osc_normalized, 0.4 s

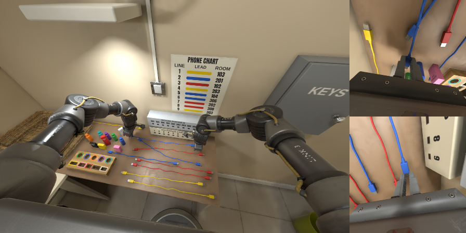R 563 -88 856, 24 -1 -97, 97 -4 24, 10. L 590 395 853, 2 23 -97, -100 6 -1, 14. Base. Camera 132 11 1571, 69 9 -72, 12 -99 0

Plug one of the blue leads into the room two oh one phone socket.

[-0.206, -0.074, 0.241, 0.009, 0.056, 0.001, 0.99, -0.123, -0.255, 0.239, -0.003, 0.004, -0.395, 0.99, 0.000, 0.000, 0.000]
